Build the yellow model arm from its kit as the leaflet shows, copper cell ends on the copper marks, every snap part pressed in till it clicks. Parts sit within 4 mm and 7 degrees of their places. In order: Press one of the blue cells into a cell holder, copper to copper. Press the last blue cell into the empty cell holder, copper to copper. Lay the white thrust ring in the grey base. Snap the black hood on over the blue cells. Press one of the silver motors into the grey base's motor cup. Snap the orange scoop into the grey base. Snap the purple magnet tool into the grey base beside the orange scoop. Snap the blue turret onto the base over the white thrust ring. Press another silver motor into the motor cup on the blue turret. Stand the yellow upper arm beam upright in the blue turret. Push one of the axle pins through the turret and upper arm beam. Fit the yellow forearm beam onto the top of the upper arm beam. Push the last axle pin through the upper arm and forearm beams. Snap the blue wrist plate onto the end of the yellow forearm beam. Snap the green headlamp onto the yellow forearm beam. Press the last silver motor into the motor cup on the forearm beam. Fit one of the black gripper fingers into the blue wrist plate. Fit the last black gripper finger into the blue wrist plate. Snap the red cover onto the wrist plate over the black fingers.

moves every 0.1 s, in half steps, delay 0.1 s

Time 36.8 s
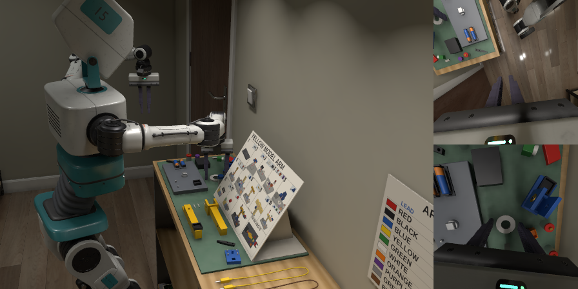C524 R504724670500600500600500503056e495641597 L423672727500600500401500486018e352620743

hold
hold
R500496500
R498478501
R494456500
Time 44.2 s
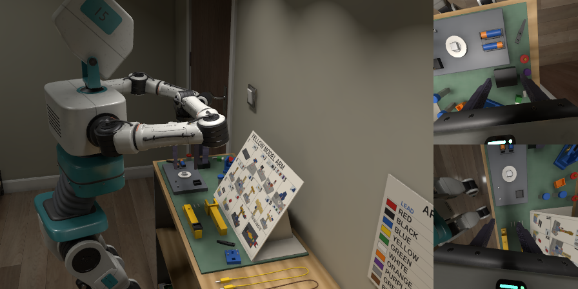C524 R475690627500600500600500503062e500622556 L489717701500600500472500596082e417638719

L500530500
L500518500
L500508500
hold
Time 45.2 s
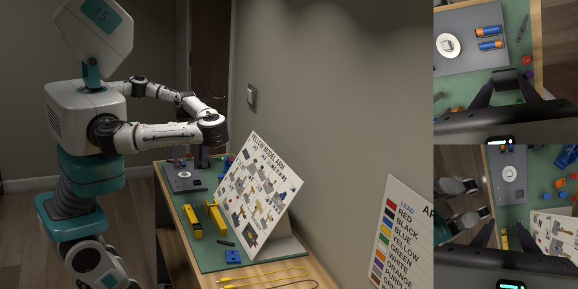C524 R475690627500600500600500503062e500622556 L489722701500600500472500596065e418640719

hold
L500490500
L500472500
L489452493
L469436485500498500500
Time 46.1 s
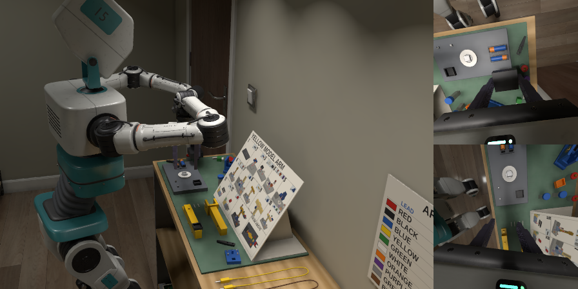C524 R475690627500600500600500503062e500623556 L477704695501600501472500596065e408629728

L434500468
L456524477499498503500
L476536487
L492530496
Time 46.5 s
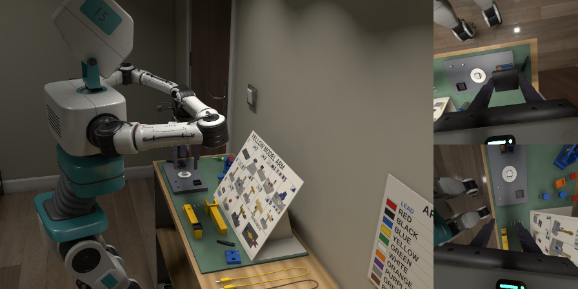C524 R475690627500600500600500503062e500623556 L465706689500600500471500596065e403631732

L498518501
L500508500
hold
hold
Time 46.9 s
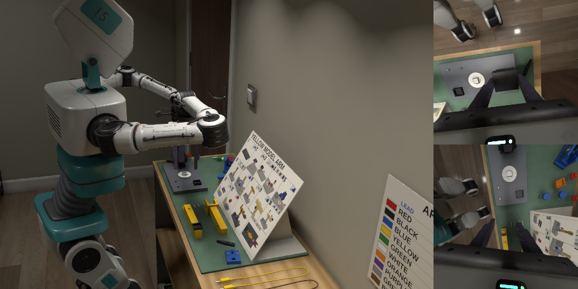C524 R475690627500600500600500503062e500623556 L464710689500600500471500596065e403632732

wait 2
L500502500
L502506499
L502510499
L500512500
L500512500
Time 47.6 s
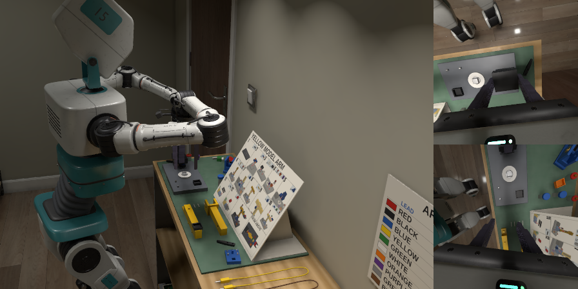C524 R475690627500600500600500503062e500623556 L465711689500600500471500596065e403633731

L500510500
L499510498e500498500
L499510498
L500510500
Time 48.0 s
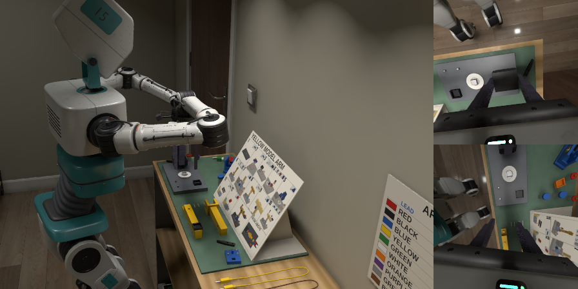C524 R475690627500600500600500503062e500622556 L464713689500600500471500596065e404634731

L500510500
L500510500
L500510500
L500512500
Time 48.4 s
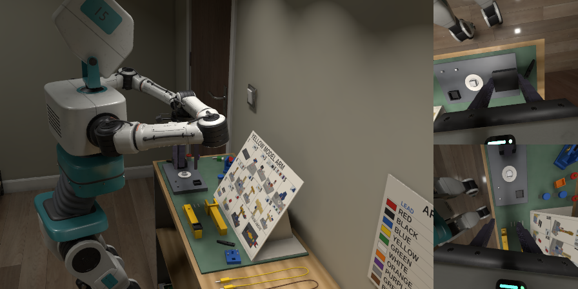C524 R475690627500600500600500503062e500622556 L464716689500600500471500596065e404635731

L500512500499502498500
L499510498
hold
L499506498
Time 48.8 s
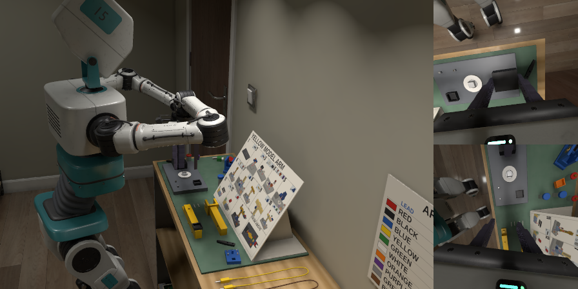C524 R475690627500600500600500503062e500622556 L464717689500600500471500596065e404635731

L501502497
L501500497
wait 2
L501500497500500500514
L501500497500500500509
hold
L500500500
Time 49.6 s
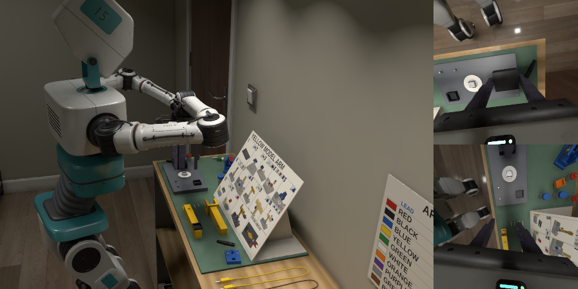C524 R475690627500600500600500503062e500622556 L464717689500600500471500596079e404635731

R506496492500506500500 L498486501
R517490475500516500500 L498464501
R530480452500526500500 L506444517500494500500
R542472432500538500500 L518434545500484500500
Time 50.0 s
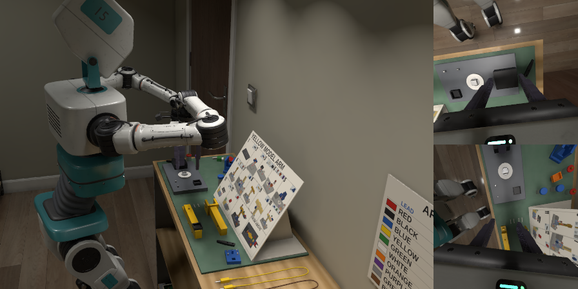C524 R479687621500600500600500492062e499622548 L465709690500600500469500595074e403632732

R548468424500544500500e473494410 L526446569500476500466e485472505
R549468422498546501500 L534472586500474500500e494482502
R545470429498542501500 L533502582500478500500
R539474442498534501500 L525530561500482500500
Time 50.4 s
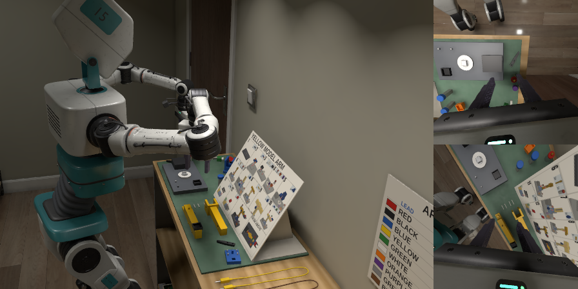C524 R489680604500600501591501459062e492623530 L472703707500600500453500588041e401629733

R529482456497526499500 L514540535500486500500
R519488470497518499500 L505534515
R511492483500510500500 L501522504
R504498492 L500510500
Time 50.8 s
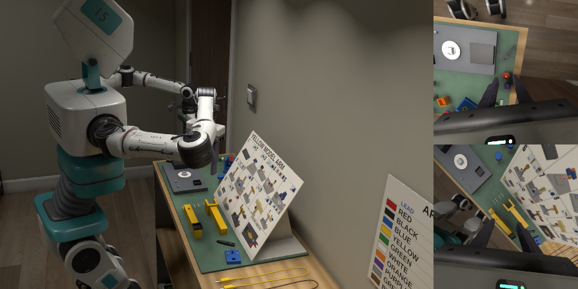C524 R494677597500600500584501446062e488624523 L474710712500600500447500585040e402633733

hold
hold
hold
hold
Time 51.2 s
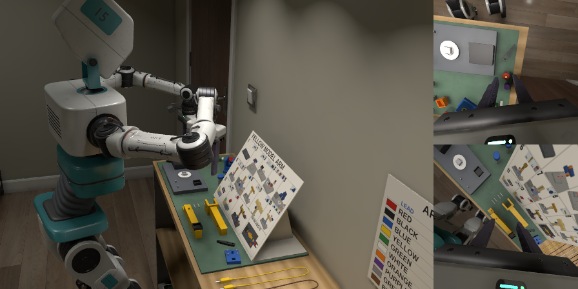C524 R494677597500600500584500446062e488624523 L473710712500600500448500585040e402633733

L500512500
L498524501
L497538499
L500542500
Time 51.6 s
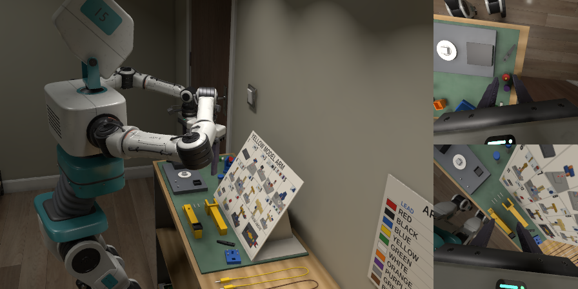C524 R494677597500600500584500446062e488624523 L473715712500600500448500585040e402635733

L500536500
L500524500
hold
L500502500
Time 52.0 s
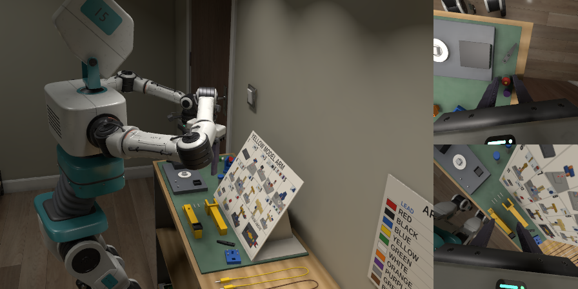C524 R494677597500600500584500446062e488624523 L473721712500600500448500585040e402638732

L500500500500498500472
hold
L500500500500500500500
hold
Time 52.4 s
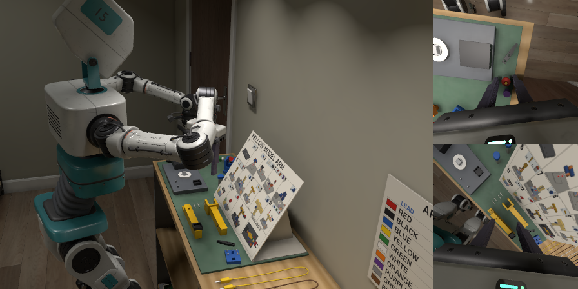C524 R494677597500600500584500446062e488624523 L473721712500600500447500585024e402638732

hold
hold
L500496500
L499476498
L502454493e501472502
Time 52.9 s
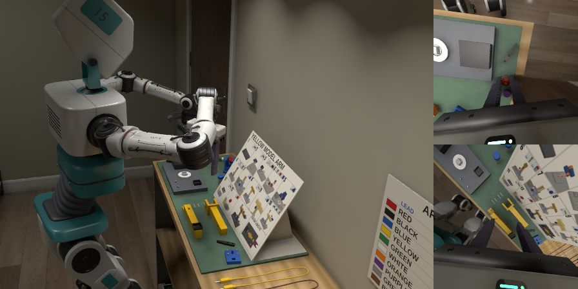C524 R494677597500600500584500446062e488624523 L473720712500600500447500585023e402638732

L506434475e507464495
R500500500 L511424452e517462488
L514430432e530462477
L517440420
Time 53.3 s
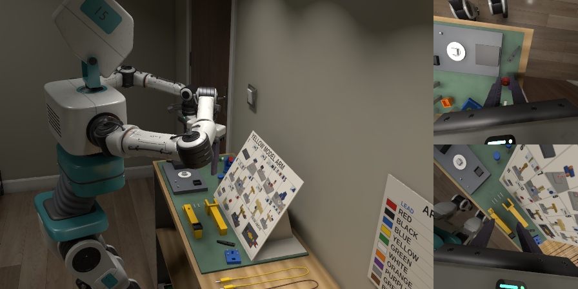C524 R494677597500600500584501446062e488624523 L475705704501600500447500585023e406629730

L516454412
L519464407
L522480404
L521490402
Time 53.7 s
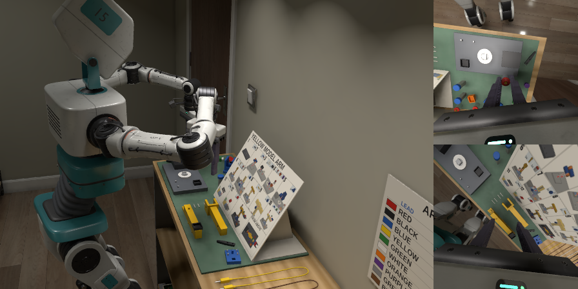C524 R494677597500600500584500446062e488624523 L479696684500600500447500585023e415625721

L520504400e549498445
L521514402e547502441
L519530409e545512440
L518542418e536520445
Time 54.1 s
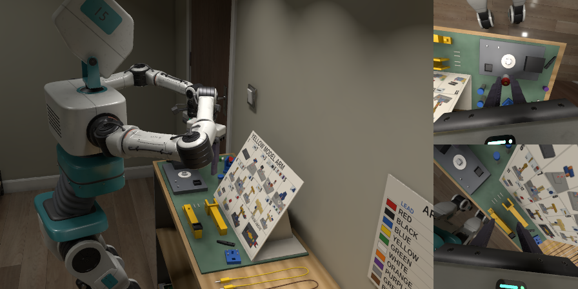C524 R494677597500600500584500446062e488623523 L483697662500600500447500585023e426626708

L514550438
L507552459
L504542482
L501528496
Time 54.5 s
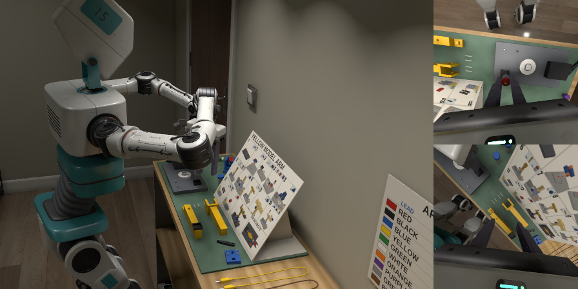C524 R494677597500600500584500446062e488624523 L485708650500600500447500585023e430632700

L500512500
L500504500
L500500500
hold
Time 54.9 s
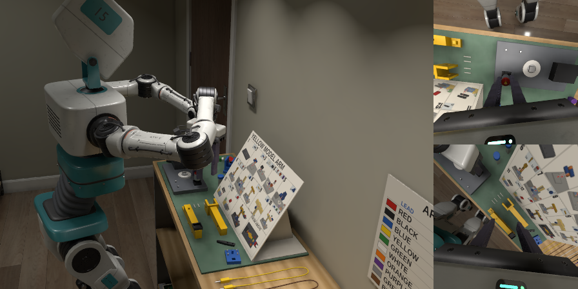C524 R494677597500600500584500446062e488624523 L485711650500600500447500585023e430633700

hold
L500502500
L499506503
L499510503
L500510500
L500510500
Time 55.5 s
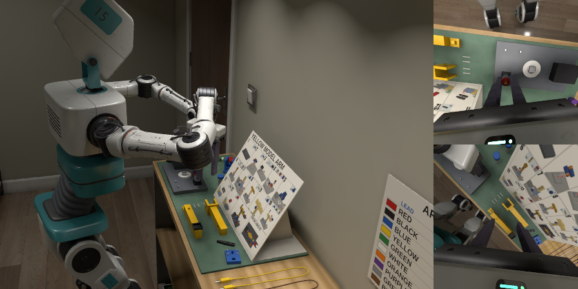C524 R494677597500600500584500446062e488624523 L485712650500600500447500585023e430634700

L500510500
L500510500
L500510500
L500510500
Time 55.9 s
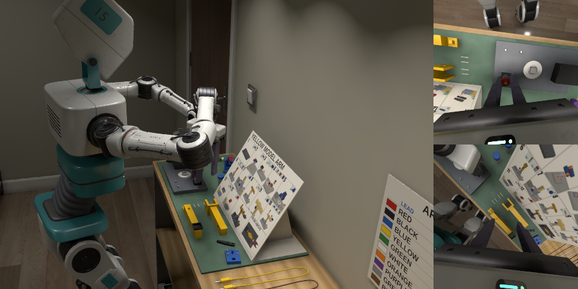C524 R494677597500600500584500446062e488624523 L485714650500600500447500585023e430635700

L500510500
L500510500
hold
L500506500
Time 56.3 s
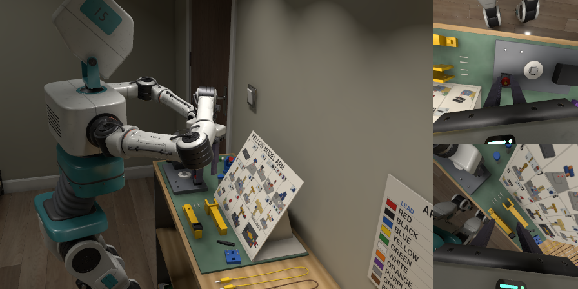C524 R494677597500600500584500446062e488624523 L485715650500600500447500585023e430636700

L500502500
L500500500
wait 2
L500500500500500500515
L500500500500500500509
hold
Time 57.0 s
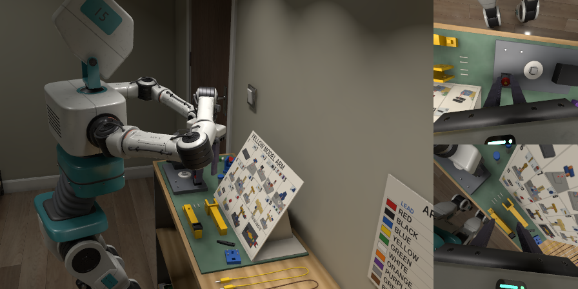C524 R494677597500600500584500446062e488624523 L485715650500600500447500585023e430636700

hold
hold
hold
R498498511499494498480 L500486500
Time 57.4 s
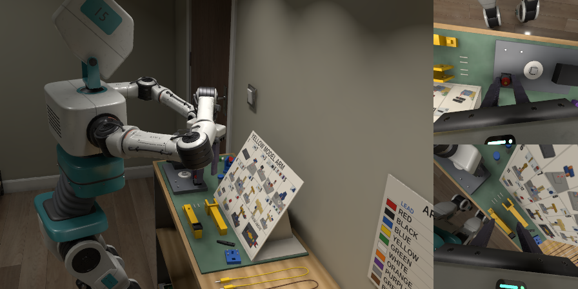C524 R494677597500600500584500446062e488624523 L485715650500600500447500585032e430636700

R491496530499484498500 L500462500
R494494555499472498500 L489440510500494500500e494462513
R506496578499460498500 L471426525500484500500e478448535
R517502593501452497500e532480586 L452424540500476500500
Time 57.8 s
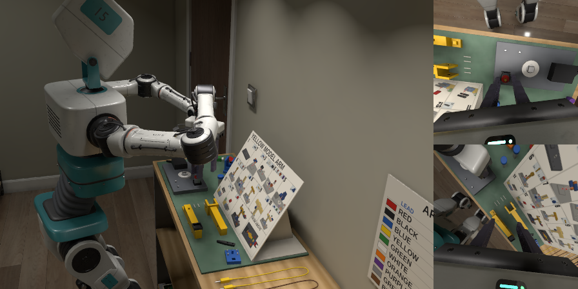C524 R493676604501600500590499457062e492622530 L484708651500600500446500584032e429631702

R525508597501452496500 L439432551501474502500
R531514595501452496500 L432440555499474503500
R536522591501452497500 L429446558499474503500
R539528588501452497500 L426450562501472502500
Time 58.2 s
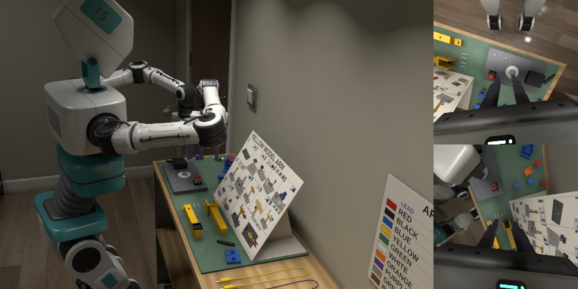C524 R499679627503600500600497497042e499619555 L470691663501600500429501570032e416620719

R540532586499450498500 L424452562501472502500
R541538583499450498500 L426454562499474503500
R542544579500452500500 L426456562499474503500
R544550574500456500500 L430458556501476502500e422478538
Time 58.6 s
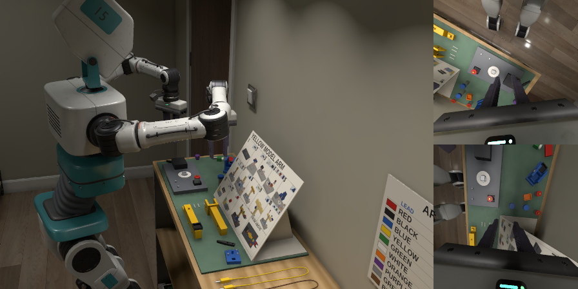C524 R508686646503600500594498534042e500624573 L454680677501600500416501555032e398616732

R544556572502464499500 L440464548501480504500
R544562565502476499500 L455474537501484504500
R543568557500490500500 L471482525501488502500
R537568546500498500500 L484490514
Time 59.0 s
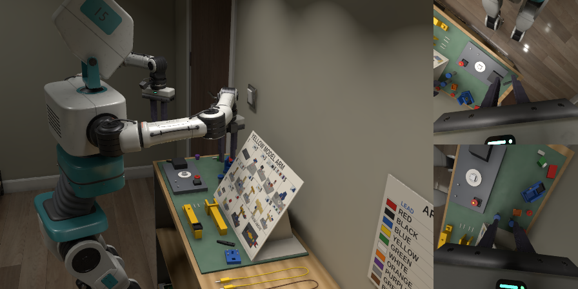C524 R517699661501600499584500555042e497631590 L443673686501600500409500542032e386613737

R528562533
R519550519502502499500 L498500501
R511534507 L500500500
R504520501
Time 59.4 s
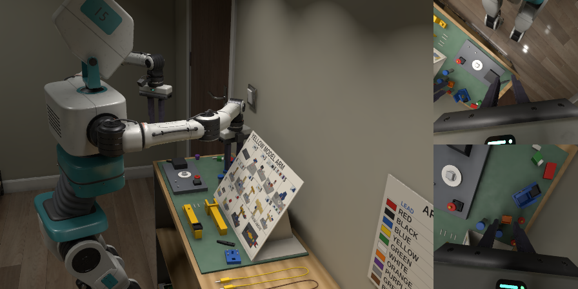C524 R522710667500600499584501555042e494637598 L441672688500600500409500541032e385613737

hold
R500502500500500500500
hold
hold
